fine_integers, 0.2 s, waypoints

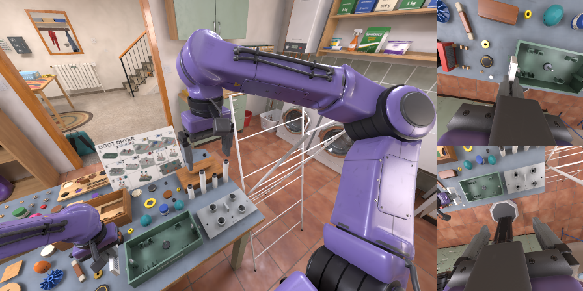R 389 -169 494, 0 0 -100, 0 -100 0, 94. L 462 161 166, 0 1 -100, 2 -100 -1, 9. Base. Camera 125 -44 744, 69 -41 -59, -50 -86 0
38902,-16889,49409,-31416,-33,-17,9400,46197,16085,16620,-31310,-362,0,873,0,0,0

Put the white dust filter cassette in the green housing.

38919,-16920,49398,-31402,-40,-11,9400,46887,11298,12751,-31398,-355,-91,0,0,0,1
